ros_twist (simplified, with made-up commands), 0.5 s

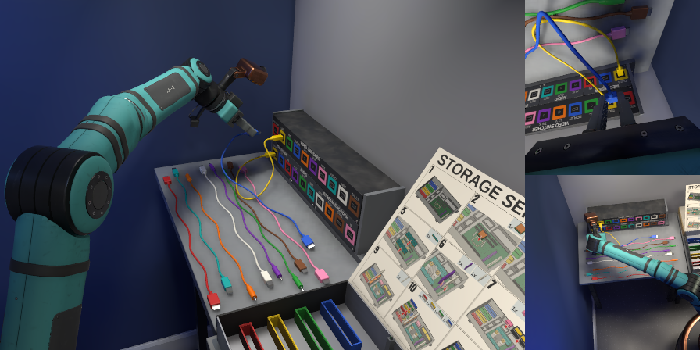R 1004 -64 150, 43 -56 -71, 80 60 0, 19. Camera -97 -401 641, 85 23 -48, 27 -96 2

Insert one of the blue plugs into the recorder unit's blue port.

twist: {linear: {x: 0.003, y: 0.001, z: 0.000}, angular: {x: 0.00, y: 0.00, z: 0.00}}
gripper: {position: 0.000}
